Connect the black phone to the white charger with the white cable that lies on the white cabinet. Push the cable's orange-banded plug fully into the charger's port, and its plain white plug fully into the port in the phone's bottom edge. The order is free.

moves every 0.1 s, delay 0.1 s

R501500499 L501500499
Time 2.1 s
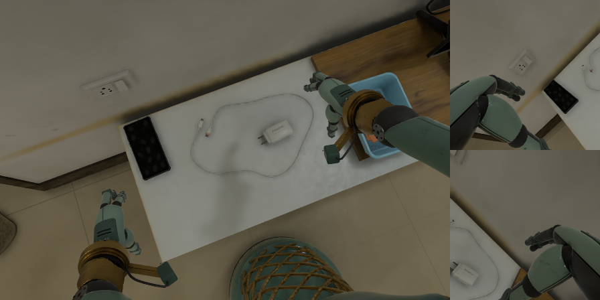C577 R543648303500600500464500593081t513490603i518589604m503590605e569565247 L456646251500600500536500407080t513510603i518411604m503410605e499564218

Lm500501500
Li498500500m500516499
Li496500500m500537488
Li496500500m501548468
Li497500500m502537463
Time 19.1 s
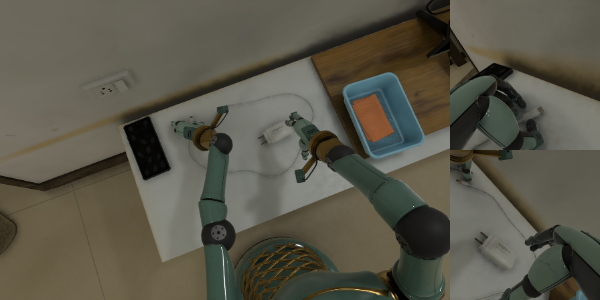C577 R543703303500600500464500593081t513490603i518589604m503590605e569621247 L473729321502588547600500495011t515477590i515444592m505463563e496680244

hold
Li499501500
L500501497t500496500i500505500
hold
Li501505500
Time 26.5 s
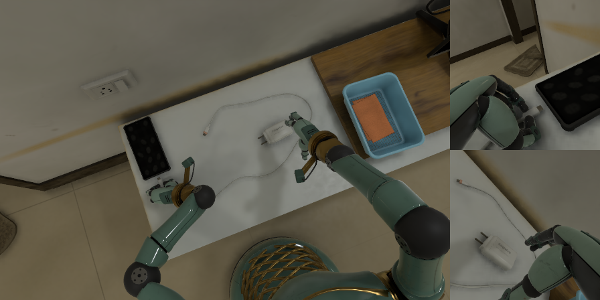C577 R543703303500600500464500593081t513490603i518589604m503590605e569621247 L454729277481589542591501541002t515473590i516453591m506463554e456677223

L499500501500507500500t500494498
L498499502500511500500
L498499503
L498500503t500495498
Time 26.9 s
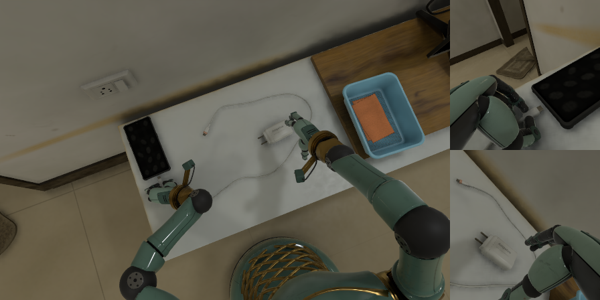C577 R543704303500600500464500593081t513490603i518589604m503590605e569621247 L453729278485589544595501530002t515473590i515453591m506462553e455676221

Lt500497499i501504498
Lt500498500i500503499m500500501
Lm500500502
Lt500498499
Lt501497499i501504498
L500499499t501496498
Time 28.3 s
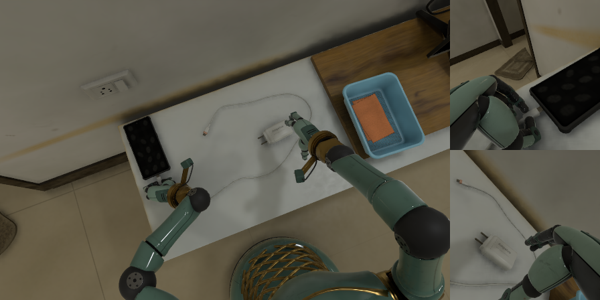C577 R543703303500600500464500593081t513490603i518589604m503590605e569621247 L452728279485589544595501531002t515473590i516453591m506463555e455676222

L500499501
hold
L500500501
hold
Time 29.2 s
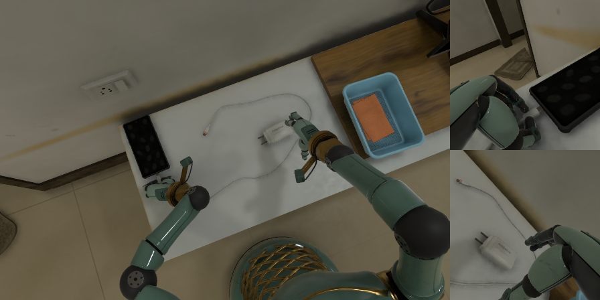C577 R543703303500600500464500593081t513490603i518589604m503590605e569621247 L452728280485589544595500531002t515473590i516453591m506463555e455676222

L501499500
hold
hold
L500499501500501500500
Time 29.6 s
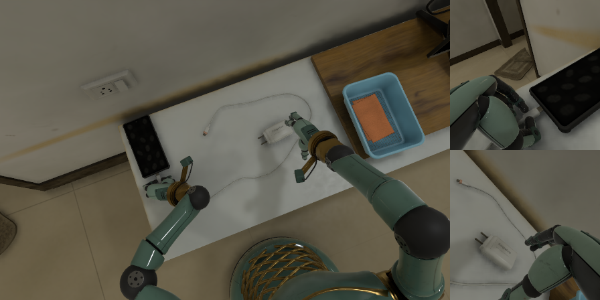C577 R543703303500600500464500593081t513490603i518589604m503590605e569621247 L452728280485589544595500531002t515473590i516453591m506463555e455676222

L499499503
L498500503500501500500
L498500503
L497499503500501500500
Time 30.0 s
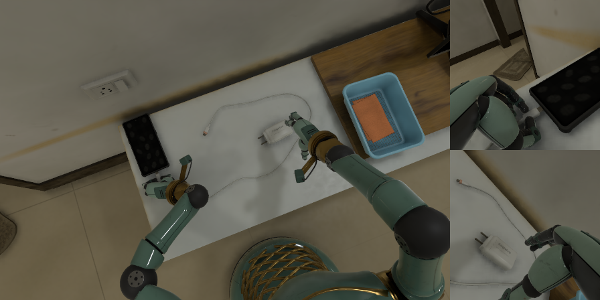C577 R543703303500600500464500593081t513490603i518589604m503590605e569621247 L451728281486589544596500529002t515474590i516453591m506463555e455676222

L498499503
L498500503500501501500
L498500503
L498499503501501500500
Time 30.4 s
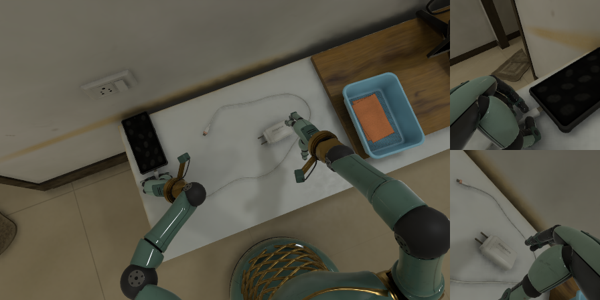C577 R543703303500600500464500593081t513490603i518589604m503590605e569621247 L450728283486589544596501528002t515474590i516453591m506463555e456675223

L498499503
L497500503500501500500
L498500503
L499499502
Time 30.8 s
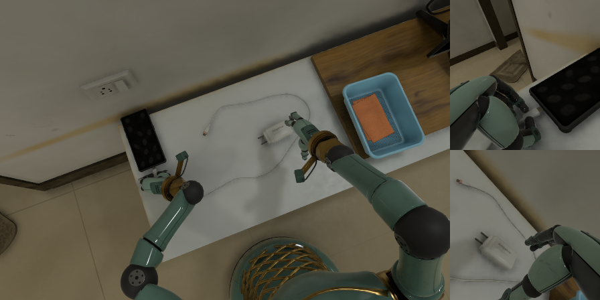C577 R543703303500600500464500593081t513490603i518589604m503590605e569621247 L449728285487589545596500526002t515474590i516453591m506463555e456675223

hold
hold
hold
L500500500
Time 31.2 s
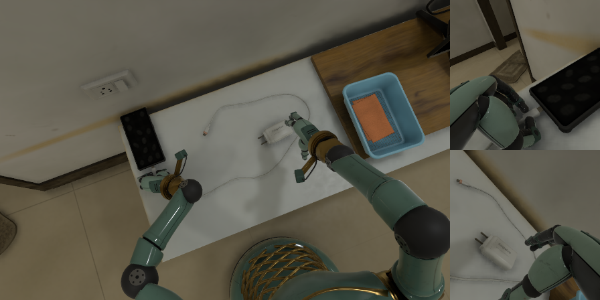C577 R543703303500600500464500593081t513490603i518589604m503590605e569621247 L448728285487589545596500526002t515474590i516453591m506463555e456675223

L500500501
L500499501
L499499501
L499499501
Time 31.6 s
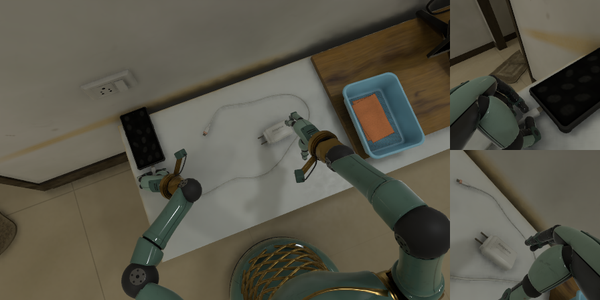C577 R543703303500600500464500593081t513490603i518589604m503590605e569621247 L448728286487589545596500526002t515474590i516453591m506463555e456675223

L500500502
hold
L501500501t501497499i501503498
L501499501t501496499
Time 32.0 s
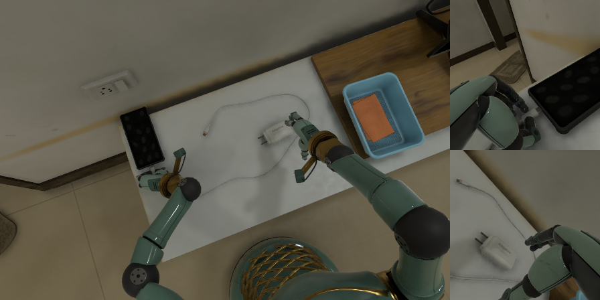C577 R543703303500600500464500593081t513490603i518589604m503590605e569621247 L448728286487589545596500526003t515474590i516453591m506463555e456675224

L500499501t501495499i501504498m500499499
Li501505498m500499498
Lt501494498i501505497
Li501506497
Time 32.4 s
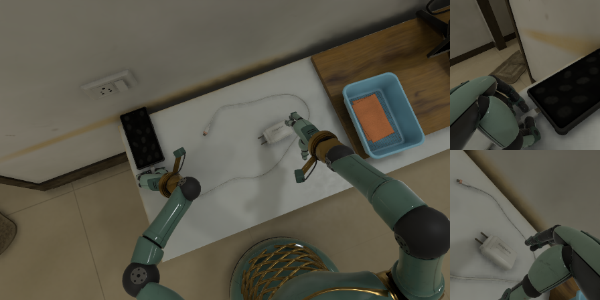C577 R543703303500600500464500593081t513490603i518589604m503590605e569621247 L448728287487589545596500526003t515473591i516453591m506462554e456675224

Lm500500499
Lt502492497i501507496
Lt502487493i502512492
Lt503484491i503514490
Lt503483491
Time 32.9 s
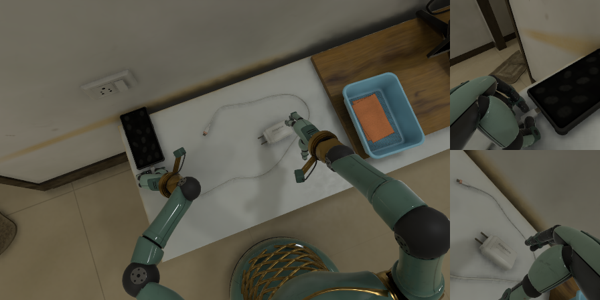C577 R543703303500600500464500593081t513490603i518589604m503590605e569621247 L448728287487589545596500526002t515473591i516453591m506462553e456675224

Lt503482490i503515490
L500500500
L499500500
L500500501
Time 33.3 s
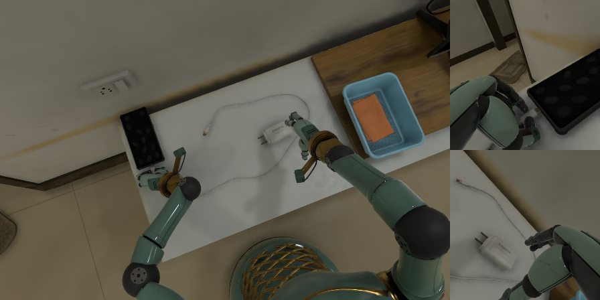C577 R543703303500600500464500593081t513490603i518589604m503590605e569621247 L447728287487589545596500526002t514473591i516453591m506462553e456675224

hold
L500499502
hold
hold
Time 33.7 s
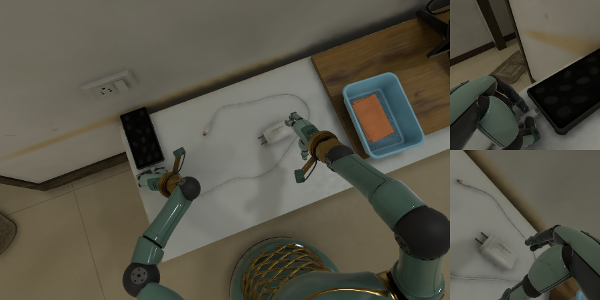C577 R543703303500600500464500593081t513490603i518589604m503590605e569621247 L447728287488589545596500526002t514473591i516453591m506462553e457675224

L500500502
hold
hold
L500499501
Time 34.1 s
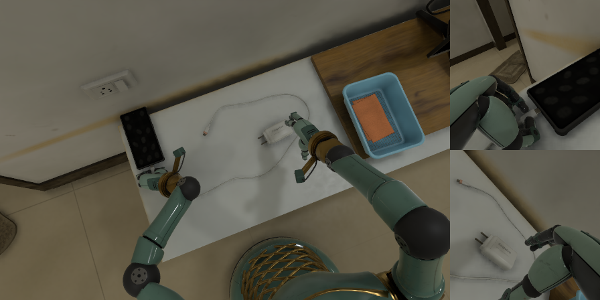C577 R543703303500600500464500593081t513490603i518589604m503590605e569621247 L447728287487589545596500526002t514473591i516453591m506462553e457675224

L501499500
L501500499
hold
L500499499
hold
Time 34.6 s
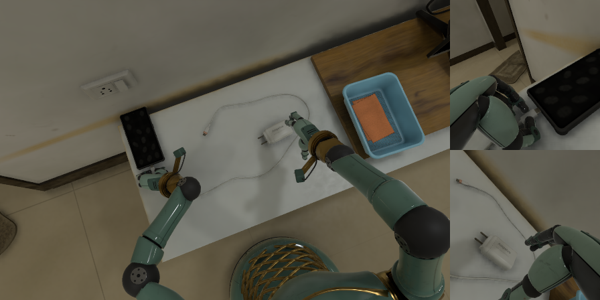C577 R543704303500600500464500593081t513490603i518589604m503590605e569621247 L447728287488589545596500526002t514473591i516453591m506462553e456675224

Lt503484491i503514492
Lt503483490i503514491
Lt503487493i502511494m500500499
Lt503490494i502508495
hold
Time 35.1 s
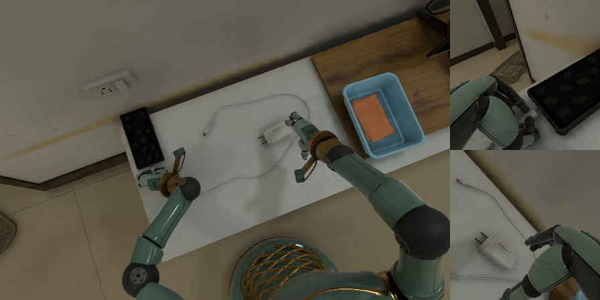C577 R543703303500600500464500593081t513490603i518589604m503590605e569621247 L447728287487589545596500526002t515473591i516453592m506462553e456675224

L500500501t503487493i502511493
L500500502t503484491i501514490
L500499502t503482490i502516488
L499500501t504480488i504517487
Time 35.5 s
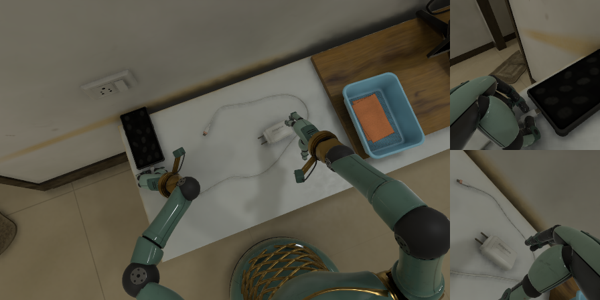C577 R543703303500600500464500593081t513490603i518589604m503590605e569621247 L447728287487589545596500526002t515473591i516453592m506462552e456675224

L499500502t504478486i504519485
L498500502i505520484
Lt505477485
hold
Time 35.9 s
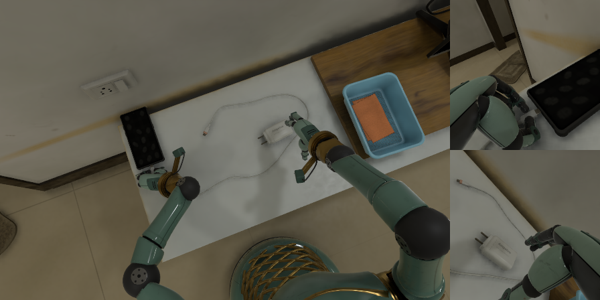C577 R543703303500600500464500593081t513490603i518589604m503590605e569621247 L447728287488589545597500526002t514473591i516453592m506462552e457675224

L500500502
L500500503
L500500503
hold
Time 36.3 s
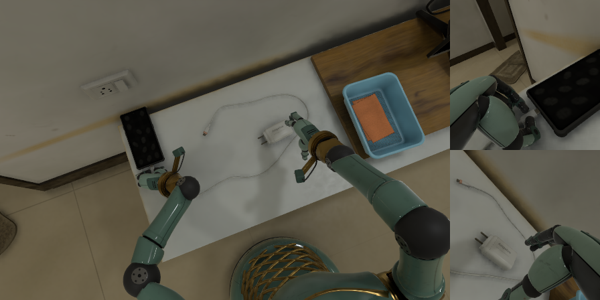C577 R543703303500600500464500593081t513490603i518589604m503590605e569621247 L447728287487589545596500526002t515473591i516454591m506462552e457675224

hold
L500499503
hold
L499499503
L498499502
hold
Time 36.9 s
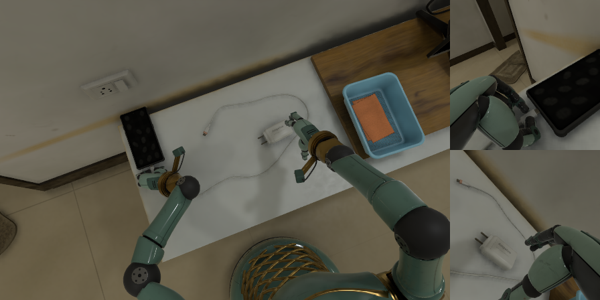C577 R543703303500600500464500593081t513490603i518589604m503590605e569621247 L447728287488589545596500526002t515473591i516454591m506462552e457675224

L499499503
Li505519485
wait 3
L499500504
hold
L498499503
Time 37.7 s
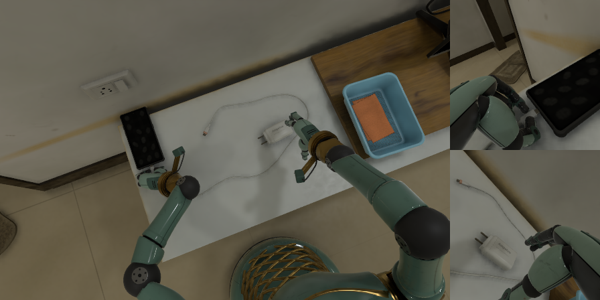C577 R543703303500600500464500593081t513490603i518589604m503590605e569621247 L447728287487589545596500526002t515473591i516454591m506462552e457675224

L498500504
hold
hold
L499500504
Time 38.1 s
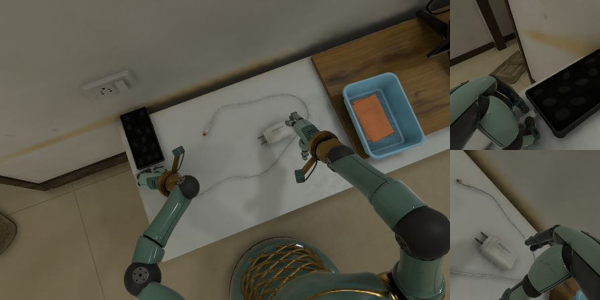C577 R543703303500600500464500593081t513490603i518589604m503590605e569621247 L447728287487589545596500526002t514473591i516454591m506462552e457675224

hold
L500499504t504477484
L500499505
hold
L499499504
hold
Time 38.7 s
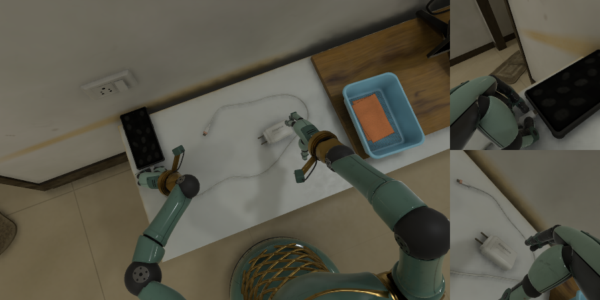C577 R543703303500600500464500593081t513490603i518589604m503590605e569621247 L447728288487589544596500527002t513473591i515453592m506462552e457675225

L498499503
hold
L498500504
L499500504
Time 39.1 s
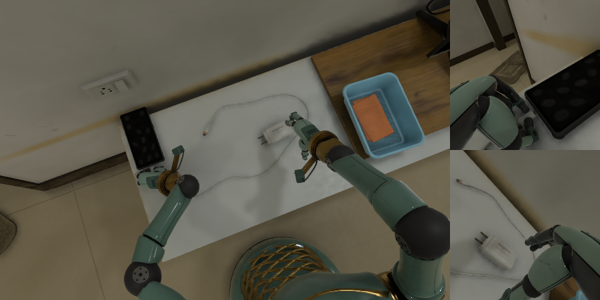C577 R543703303500600500464500593081t513490603i518589604m503590605e569621247 L447728288487589545596500526002t512473591i515453592m506462552e457675225

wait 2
L500500502t505480487i504517487
Lt504485492i503513492
L500500501t501495498i501505498
Lt500501500i500499500
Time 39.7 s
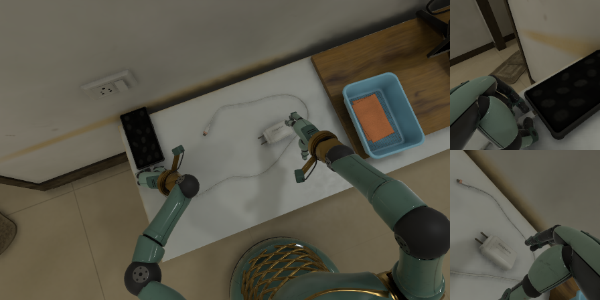C577 R543704303500600500464500593081t513490603i518589604m503590605e569621247 L447728288487589545596500526002t512473591i515453592m506462552e457675225

Lt500502500i500498500
Lt500504500i499496500
R501500499 L501500500t500505500i499495500
Lt501505500i499493500m500501504
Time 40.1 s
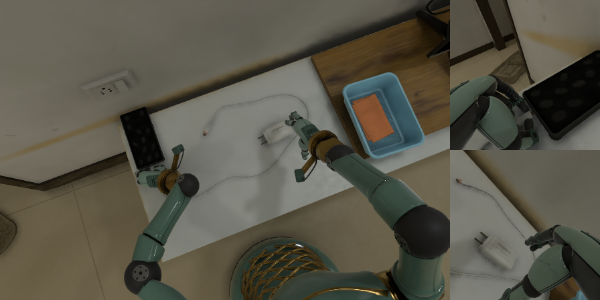C577 R543704303500600500464500593081t513490603i518589604m503590605e569621247 L447728289487589545596500526006t512475591i515451592m506462552e457675225

L500499498t502504500m500501507
Lt502501500m500501507
L501499500t502498500i500499500m500500505
L501500500500499500500t501497500m500500504
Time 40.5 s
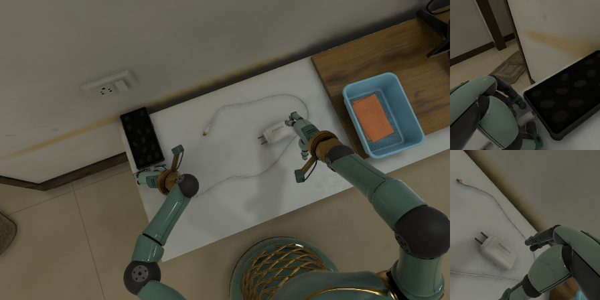C577 R543704303500600500464500593081t513490603i518589604m503590605e569621247 L446728288487589545596500526012t514479591i514445592m506464559e457675225

L503500495500495500500
L505500491501491500500
L506501489501493500500
L505501489
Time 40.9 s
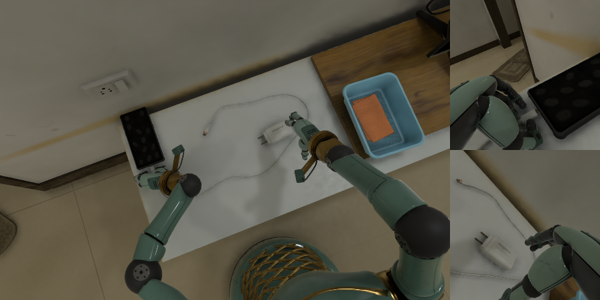C577 R543704303500600500464500593081t513490603i518589604m503590605e569621247 L448728286484588544594500535010t515477591i514445592m506464562e458676225

L503500493
hold
hold
L500500498t500497500i500504500
L499500497t500496500i500505500
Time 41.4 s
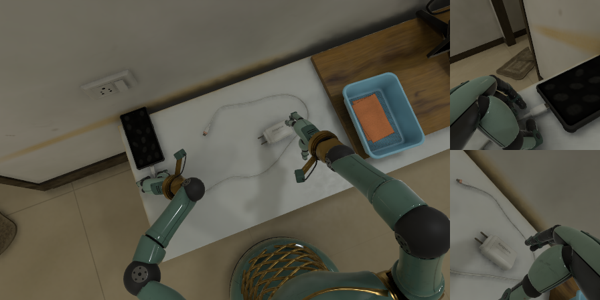C577 R543704303500600500464500593081t513490603i518589604m503590605e569621247 L449729284483588544593500535009t515476591i515445592m506464562e457675224

Li501505500
Lt500497500i501505500
Li501505500
Lt500498500i501505500
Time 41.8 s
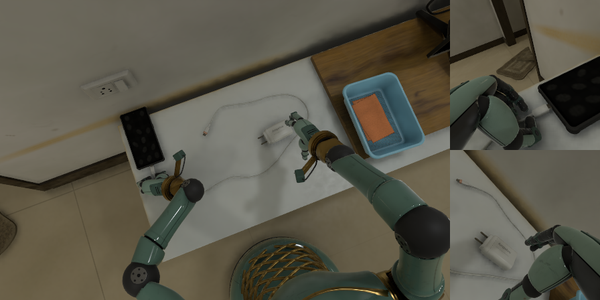C577 R543704303500600500464500593081t513490603i518589604m503590605e569621247 L448729283483588544593500536002t515473591i515451592m506464562e456675224

Li500505500
Lt499497500i500505500
Lt500496500
Lt499496500i500502499
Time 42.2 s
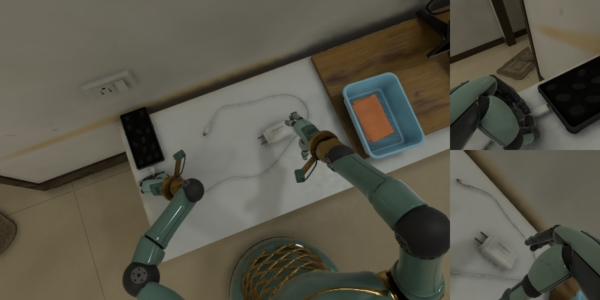C577 R543704303500600500464500593081t513490603i518589604m503590605e569621247 L448729283483588544593500536000t515470591i516457592m506464562e456675224

Lt500498499i501503498
Lt500495497i501506496m500500499
Lm500500498
Lt501494497i502507496m500500497
Li501506496
Li502507495m500500497
L500500500t501492496i502508495
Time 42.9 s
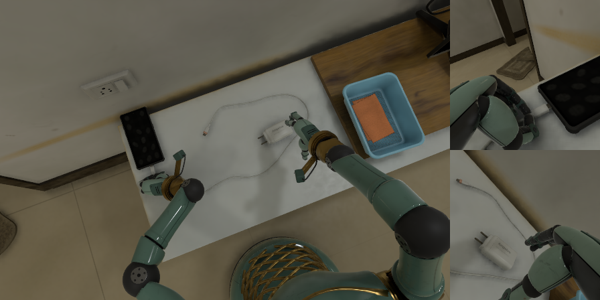C577 R543704303500600500464500593081t513490603i518589604m503590605e569621247 L448729283483588544594500535000t515470591i516457592m506464558e456675224

L500500501i502509494m500500497
L501500502t501491495
Lt501490495i502510493m500500498
L500499502m500499499
R500500500 L500499503t501489494i502511492
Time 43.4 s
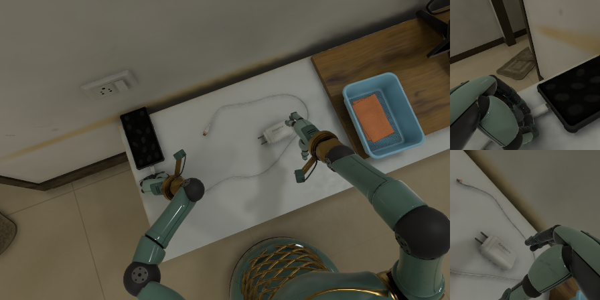C577 R543704303500600500464500593081t513490603i518589604m503590605e569621247 L448729283483588544593500535000t514469590i516457592m506463556e457675224

L500499504t502489494
Lt502488494i502512492
L499499504t502488493i502513491
L499499506t502487493
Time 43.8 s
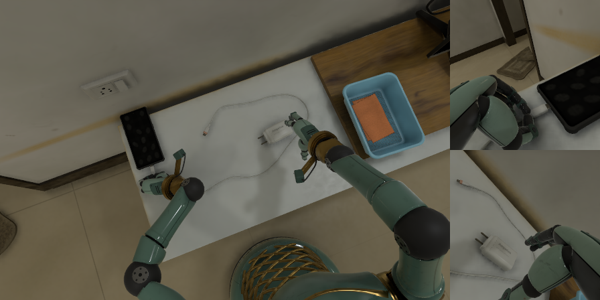C577 R543703303500600500464500593081t513490603i518589604m503590605e569621247 L448729283483588544593500536000t514469590i516457592m506463555e457675224

Li503514490
L500499506t503486492
hold
L499499506t503485491i504515489
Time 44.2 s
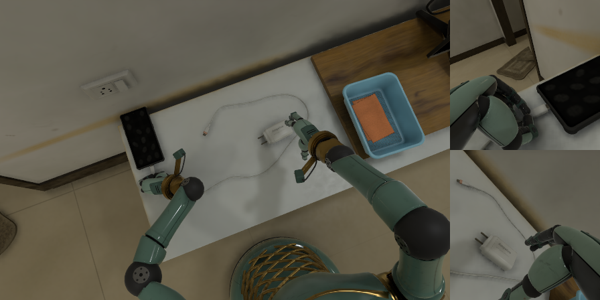C577 R543703303500600500464500593081t513490603i518589604m503590605e569621248 L448729284483588544593500536000t514469590i516457592m506463555e457676225

hold
Lt503484490i504516487
hold
Lt503483490i504517487m500500499
Lt503482489i504517486
hold
L500498506t504481488i505518485
L500498507
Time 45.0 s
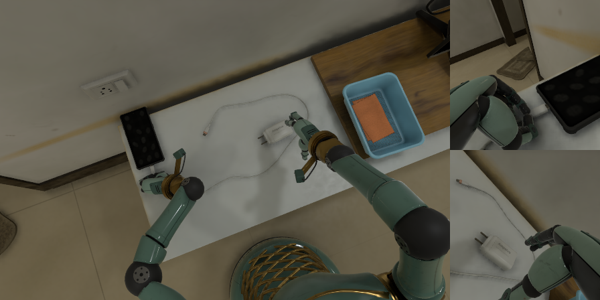C577 R543703303500600500464500593081t513490603i518589604m503590605e569621248 L448729284483588543593500536000t514469590i516457592m506463554e457676225

L500498507t504480487i505519484
L499497507
Lt504479486i505520483m500500499
hold
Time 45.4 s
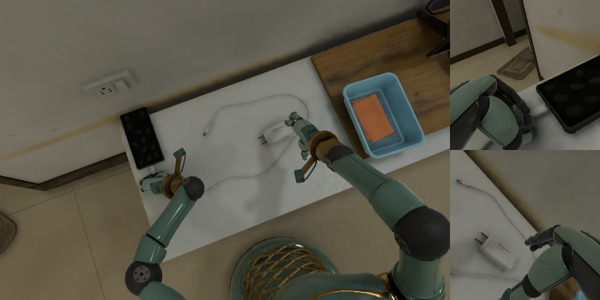C577 R543703303500600500464500593081t513490603i518589604m503590605e569621248 L448728284483589543593500536000t514469590i516457592m506463554e458675225

L500498508
L500498507t504479485i505521482
L499498506
hold
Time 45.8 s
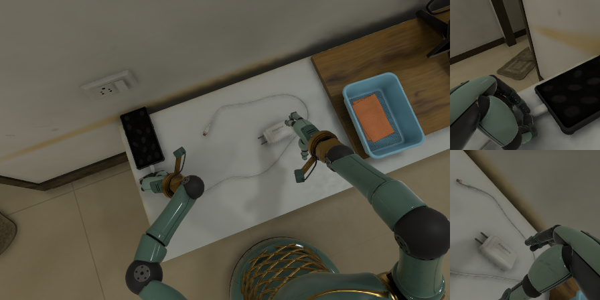C577 R543703303500600500464500593081t513490603i518589604m503590605e569621248 L448728285483589543593500536000t514468590i516457592m506463553e458675225

hold
L499499504
L500499502
L501500501
R501500499 L501499499
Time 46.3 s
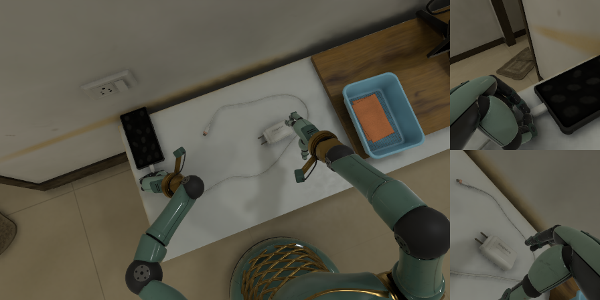C577 R543704303500600500464500593081t513490603i518589604m503590605e569621247 L448729285483588544593500536000t513468590i516457592m506463553e458675225

L502499496
L503499493
L503499490t504482488i505518484m499499499
L504499489t503486491i503515488m500499498
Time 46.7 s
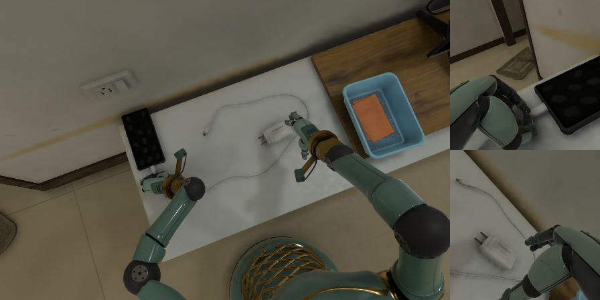C577 R543704303500600500464500593081t513490603i518589604m503590605e569621247 L449729283483588544594500535000t513468591i516457592m506463553e456675224

L505499489t503489494i503512491
L504499490
L504499493
L503500495
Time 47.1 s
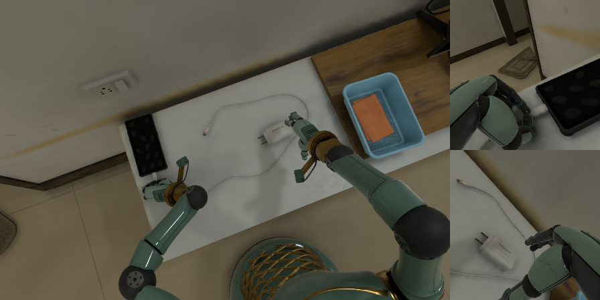C577 R543704303500600500464500593081t513490603i518589604m503590605e569621247 L450728278483588544594500535000t513468591i516457592m506462551e455675221

hold
Lm500500501
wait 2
L501499499t502491495i502510493m499501501
Lt502498497i501501496m499499503
Lt501506500i499490499m499501507
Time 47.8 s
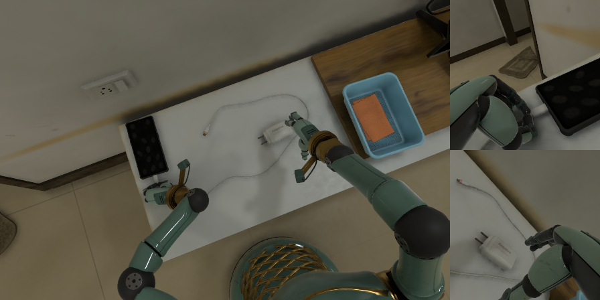C577 R543704303500600500464500593081t513490603i518589604m503590605e569621247 L451728277483588544593500535000t514468591i516457592m505462553e454675221

Lt501509501i498486499m500502507
Lt500510502i498486501m500501505
Lt500506500i499493500m500499503
Lt500502499m500500503
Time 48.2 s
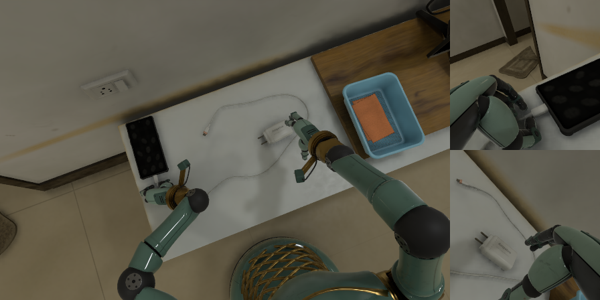C577 R543704303500600500464500593081t513490603i518589604m503590605e569621247 L451728277483588544593500536010t514477591i514444592m505463560e454675221

hold
L501495499
L501485498
L506480502500503500500
